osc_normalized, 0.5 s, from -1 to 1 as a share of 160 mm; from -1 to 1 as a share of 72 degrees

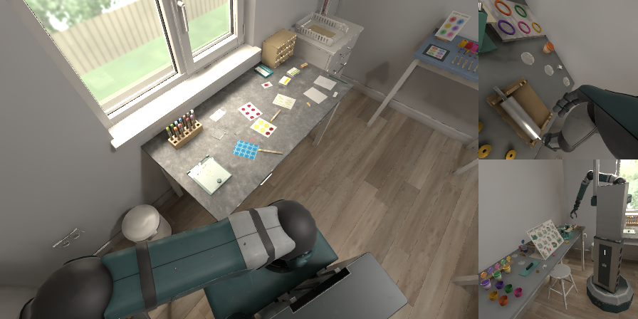R 131 616 1022, 31 -7 -95, -32 93 -17, 44, tips 15 18 124, 24 77 126, 7 76 125. Base. Head -28 58. Camera 1 141 1865, 47 -25 -85, -47 -88 0

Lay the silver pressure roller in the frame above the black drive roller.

[-0.048, 0.007, -0.349, -0.003, 0.006, 0.006, 0.08, 0.000, 0.000, 0.000, 0.000, 0.000, 0.000, 0.000, 0.000, 0.000, 0.000, 0.000, 0.000, 0.000, 0.000]
